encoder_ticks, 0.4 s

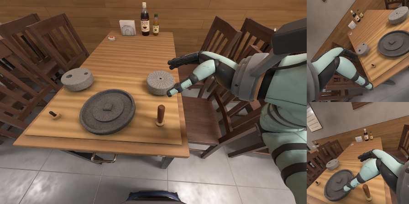R joints 76 41 -8 144 -164 120 -108, 450 -39 298, 10 87 -49, 99 -12 -1, 81, tips 13 -10 103, 18 89 104, 3 90 105. L joints -23 94 98 114 152 -131 76, 364 417 345, 0 0 -100, -100 0 0, 81, tips 13 10 103, 18 -89 104, 3 -89 105. Torso joints 93. Base. Head 0 31. Camera 262 1 442, 62 0 -78, 0 -100 0
2910,2520,1954,3689,185,3410,823,81,13,-10,103,18,89,104,3,90,105,1789,3118,3163,3349,3776,561,2915,81,13,10,103,18,-89,104,3,-89,105,93,0,0,2048,2049,2402

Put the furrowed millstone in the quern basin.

2916,2517,1972,3638,291,3364,749,81,13,-10,103,18,89,104,3,90,105,1824,3084,3099,3328,3768,667,2847,81,13,10,103,18,-89,104,3,-89,105,93,0,0,2048,2049,2402
